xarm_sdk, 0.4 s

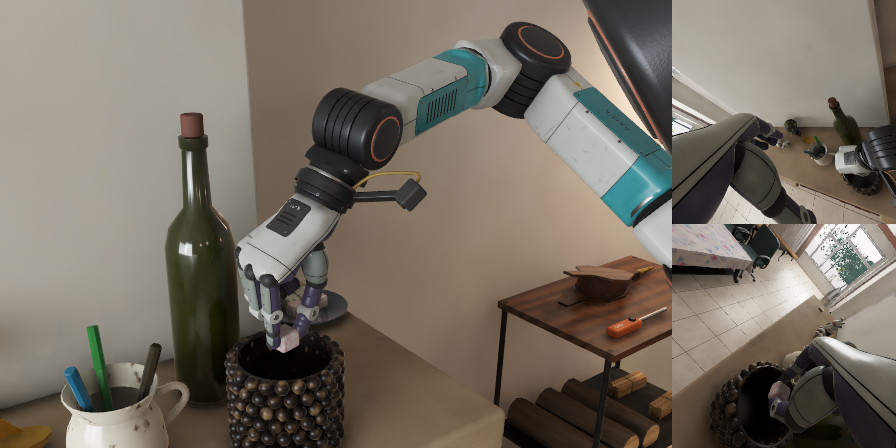R 491 -29 133, 4 -8 -100, 60 80 -4, 3, tips 15 30 122, 16 64 123, 7 33 70, -8 29 64, -17 31 57. L 446 40 470, 0 0 -100, -100 0 0, 93, tips 15 10 122, 21 -103 119, 4 -105 123, -13 -106 119, -28 -102 98. Camera 328 556 450, 18 -93 -32, -98 -19 0
right.set_servo_cartesian([490.8, -29.0, 132.5, -177.9, 4.7, 143.2])
right.set_gripper_position(29)
right.move_thumb(15.5, 30.1, 121.8)
right.move_index(16.2, 63.9, 122.5)
right.move_middle(6.8, 32.6, 70.0)
right.move_ring(-7.6, 28.9, 64.5)
right.move_little(-16.7, 31.0, 56.5)
left.set_servo_cartesian([446.2, 39.8, 470.4, 180.0, 0.0, -90.0])
left.set_gripper_position(850)
left.move_thumb(15.0, 9.7, 122.0)
left.move_index(21.3, -103.4, 119.1)
left.move_middle(4.0, -104.9, 122.9)
left.move_ring(-12.6, -105.6, 119.4)
left.move_little(-28.4, -101.5, 98.4)

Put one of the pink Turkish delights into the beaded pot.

right.set_servo_cartesian([488.6, -29.5, 92.5, -178.2, 5.0, 143.2])
right.set_gripper_position(0)
right.move_thumb(16.1, 42.7, 117.6)
right.move_index(17.5, 53.1, 120.0)
right.move_middle(6.8, 32.1, 70.7)
right.move_ring(-7.9, 28.8, 63.8)
right.move_little(-16.8, 31.0, 57.3)
left.set_servo_cartesian([446.3, 39.8, 470.4, 180.0, 0.0, -90.0])
